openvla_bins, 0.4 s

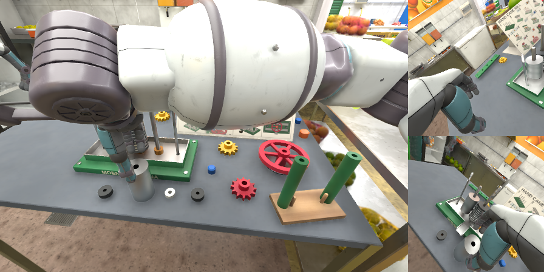R -159 52 402, 1 81 59, -18 -58 80, 70, tips 21 13 153, 33 104 155, 9 104 155. L -534 -126 487, 0 80 60, -38 55 -74, 62, tips 21 -17 153, 34 -99 155, 9 -99 154. Base. Head 8 36. Camera 399, 0 -81 -59

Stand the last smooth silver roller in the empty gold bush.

128 131 130 128 128 128 150 128 129 128 128 127 128 128 128 128 128 128 128 128 128 128 133 128 128 128 128 128 128 128 128 128 128 128 128 128 128
